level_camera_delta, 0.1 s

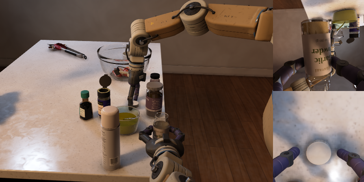R -6 564 1079, -7 100 2, 24 0 97, 63, tips 0 -40 146, 0 40 147. L 74 454 705, -1 15 99, -100 -3 0, 37, tips 0 26 145, 0 -28 146. Camera 581, 1 43 90, 100 -1 0

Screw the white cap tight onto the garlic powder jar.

R500499500500500500498t500503500i500498500 L500500500500500500485t500467484i500548474
